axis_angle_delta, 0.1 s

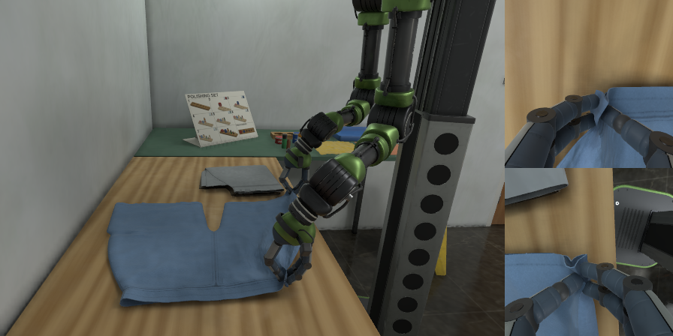R 286 32 861, 0 0 -100, -97 -26 0, 0, tips 0 -14 143, 12 -1 145, -12 -1 145. L 275 471 842, 0 0 -100, 97 26 0, 0, tips 0 20 143, 12 2 145, -12 2 144. Base. Camera 273 1104 1312, 14 -93 -33, -99 -16 4

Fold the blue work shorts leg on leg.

right position: -0.6 -0.1 2.1; rotation: -0.39 0.92 0.00 0.8; thumb: 0.0 1.8 -0.9; index: 0.0 -1.4 -0.8; middle: 0.0 -1.4 -0.8
left position: -0.8 -0.2 1.0; rotation: 0.16 0.98 0.10 0.4; thumb: 0.0 -1.9 -0.8; index: 0.0 1.4 -0.7; middle: 0.0 1.4 -0.8
